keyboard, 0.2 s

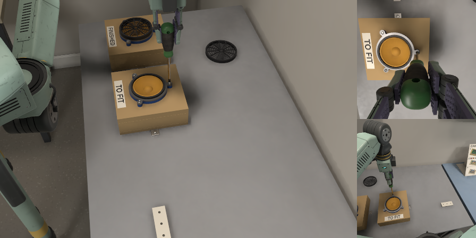R -26 614 794, 0 100 0, 98 0 19, 31. Base. Camera 873, 0 77 64, 100 0 0

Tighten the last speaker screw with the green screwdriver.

> d1 w1 e25 x13
